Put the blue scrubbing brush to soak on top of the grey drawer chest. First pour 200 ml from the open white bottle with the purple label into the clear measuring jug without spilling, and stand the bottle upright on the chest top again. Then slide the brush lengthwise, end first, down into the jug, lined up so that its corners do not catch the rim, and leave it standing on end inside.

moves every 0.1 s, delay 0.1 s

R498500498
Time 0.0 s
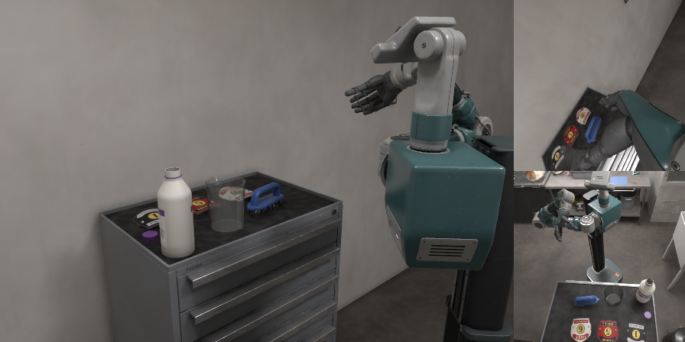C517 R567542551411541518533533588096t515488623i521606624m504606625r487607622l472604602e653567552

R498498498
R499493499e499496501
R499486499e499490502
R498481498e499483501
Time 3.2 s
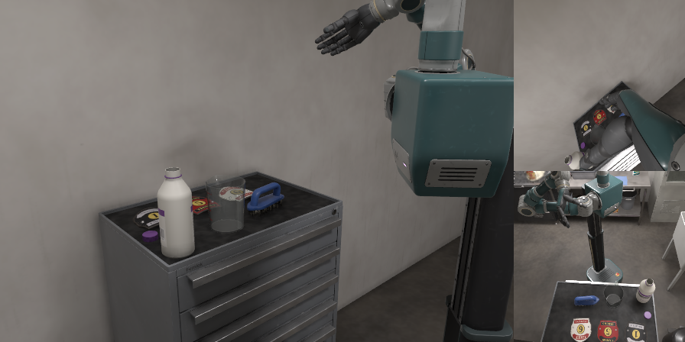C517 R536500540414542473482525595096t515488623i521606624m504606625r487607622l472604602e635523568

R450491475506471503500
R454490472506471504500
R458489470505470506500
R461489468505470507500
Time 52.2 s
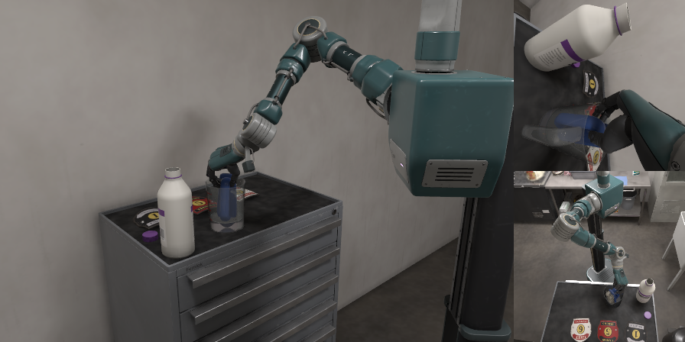C517 R478601543504586552400499508020t517529624i525564625m506563625r490543556l478542551e541502563

hold
Rt501518495i497489497m500493497
Rt501500500i500499500m500499500
Rt500499500i500501500m500501500
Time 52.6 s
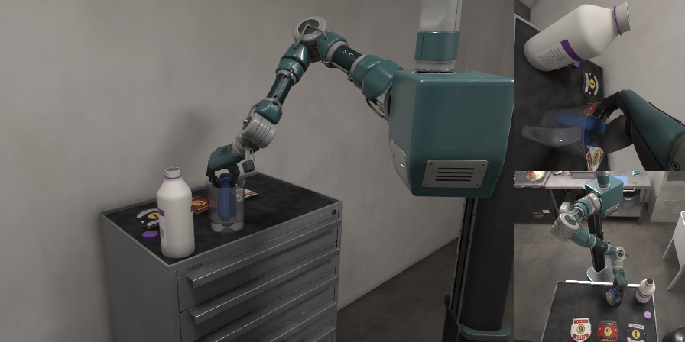C517 R478601543504586552400499508022t517528625i524564626m506564625r490543556l478542551e541502563

Rt500499500i501501500m500502500
Rt500499500i500502500m500502500
Rt500498500i500503500m500503500
Rt499495500i500506500m500505500r500498503l500499503
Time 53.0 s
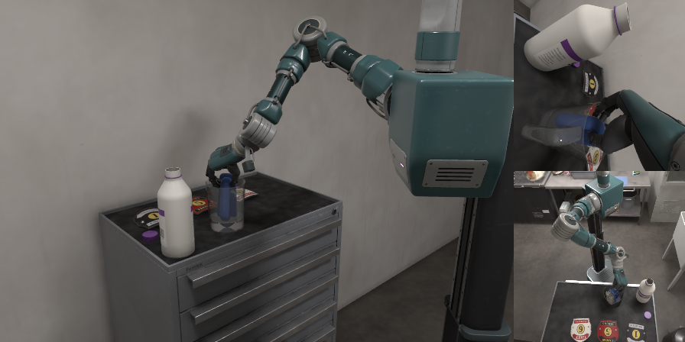C517 R478601543504586552400499508026t517526625i525566626m506566625r490543556l478542551e541502563

Rt499496500i499504500r500497504
Rt499498500r500498507l501498506
Rl500499503
Rt499501500r500500504l500500503
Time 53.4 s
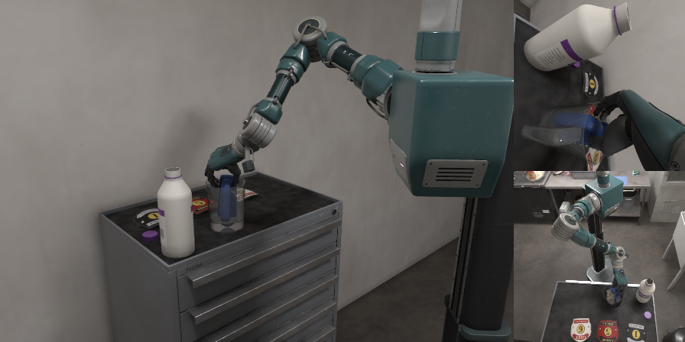C517 R478601543504586552400499508034t516522625i524571626m506571625r490540562l478540556e541502563

Rl500500502
Rr500500502
Rr500500502
Rl500500501
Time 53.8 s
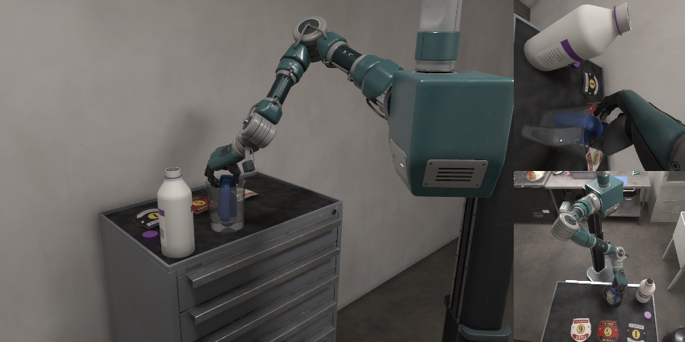C517 R478601543504586552400499508033t515523625i524571626m506571625r490540565l478540558e541502563

R501498499
R501495499
R501489498l501499501
R501481498
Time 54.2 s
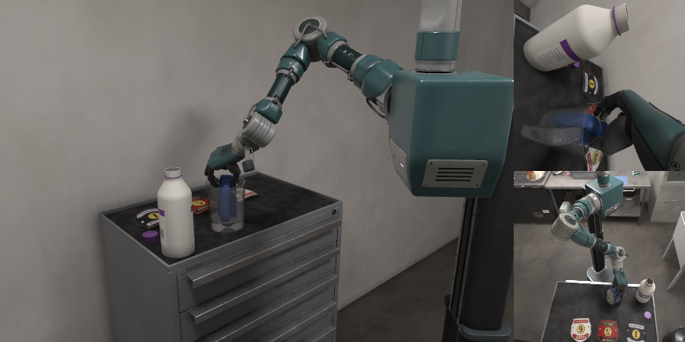C517 R478599543504586552400499508033t515523625i524571626m506571625r490540566l478540559e542501563

R501472498t500499500i500501500m500501500
R501463497499500500500
R501458493t500496500i500504500m500504500
R501456489i500504500m500504500
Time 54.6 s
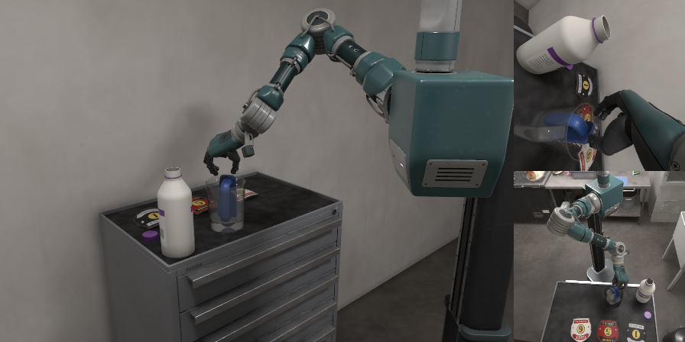C517 R478587542503586551400499508035t515522625i524572626m506572625r490540566l479539560e549493563

R500462487t500497500
R500473488t500496500i500503500m500504500
R500485493e503497500
R500493497m500502500e502502503
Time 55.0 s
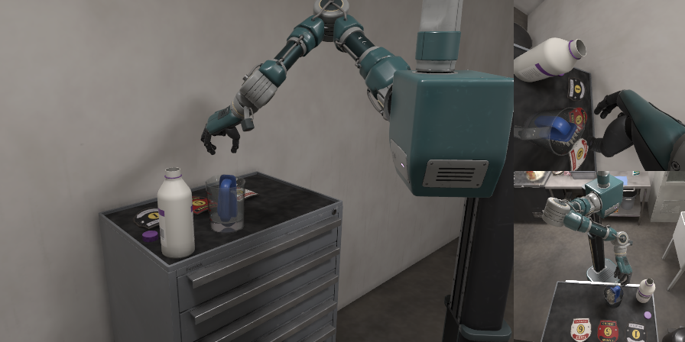C517 R477572538503586551400499508045t515517625i524577626m507578625r490540566l479539560e552488561

Re501503503
hold
hold
hold
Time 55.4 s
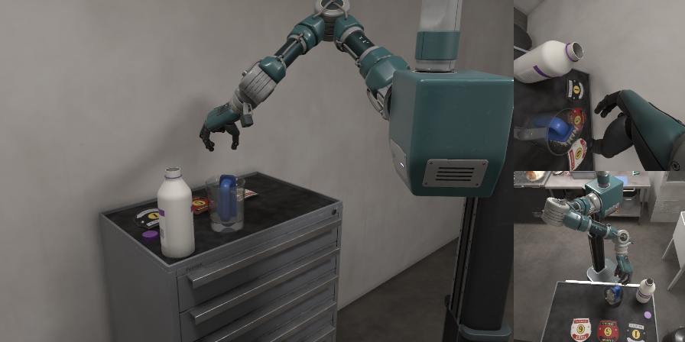C517 R477572538504586551400499508047t515516625i524577626m507578625r490540566l479539560e552488562

hold
R502500498
hold
hold
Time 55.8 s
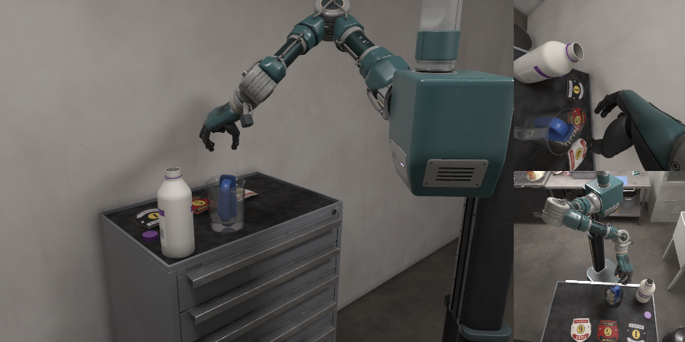C517 R477572538504586551400499508047t515516625i524577626m507578625r490540566l479539560e552488562

hold
hold
hold
hold
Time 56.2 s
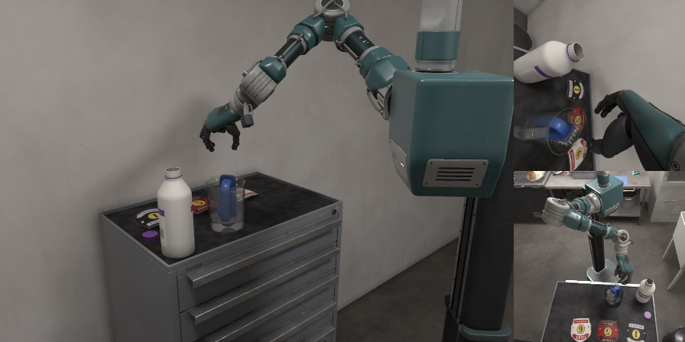C517 R477572538504586551400499508047t515516625i524577626m507578625r490540566l479539560e552488562

hold
hold
hold
hold
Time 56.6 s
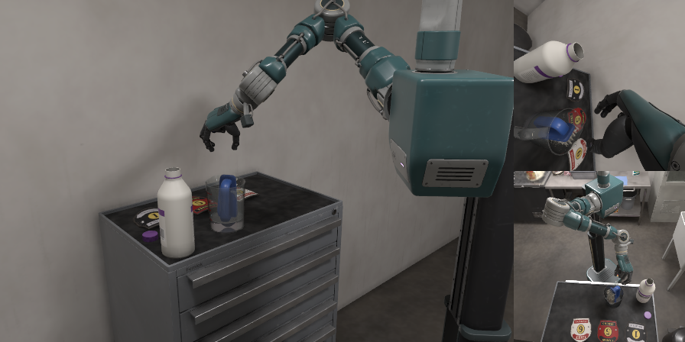C517 R477572538504586551400499508047t515516625i524577626m507578625r490540566l479539560e552488562

hold
hold
hold
hold
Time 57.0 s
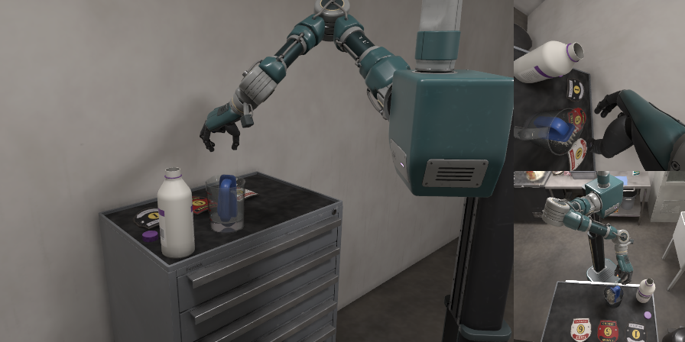C517 R477572538504586551400499508047t515516625i524577626m507578625r490540566l479539560e552488562

hold
hold
hold
hold
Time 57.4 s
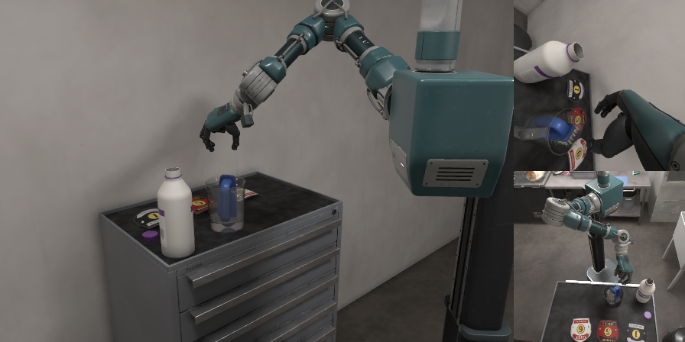C517 R477572538504586551400499508047t515516625i524577626m507578625r490540566l479539560e552488562

done
